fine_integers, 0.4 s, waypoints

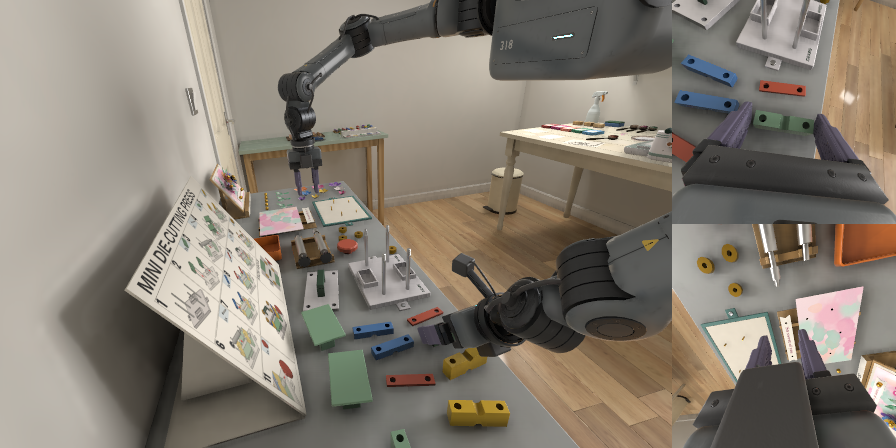R 500 -346 131, 0 0 -100, 100 0 0, 41. L 342 195 24, 9 -71 -70, -99 -12 0, 86. Base. Camera 606 572 439, -18 -89 -42, -97 23 -7
50035,-34593,13085,22182,22209,-22,4053,34164,19468,2409,18769,-16622,7850,8573,0,0,0

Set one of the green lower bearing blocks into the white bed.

50015,-34622,13087,22196,22207,-13,4052,34018,19642,2858,22065,-19620,2906,8573,-5,-3,-1
